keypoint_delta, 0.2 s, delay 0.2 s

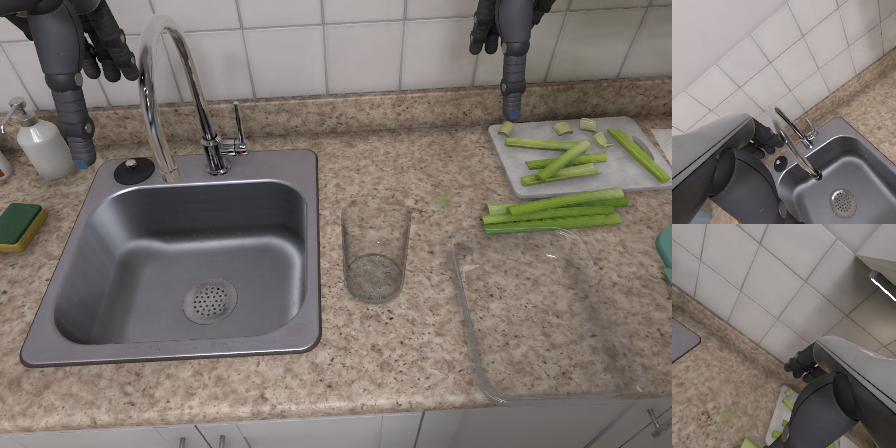R 213 378 617, 0 100 0, -4 0 100, 136, tips 21 -15 175, 30 148 177, 6 149 178, -18 150 173, -40 147 146. L -279 315 470, 0 100 0, 4 0 -100, 136, tips 21 15 175, 30 -148 177, 6 -149 178, -18 -150 173, -40 -147 146. Camera 674, -3 75 66, 100 4 0

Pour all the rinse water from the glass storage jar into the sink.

R500500500 L508499491506499498509500499
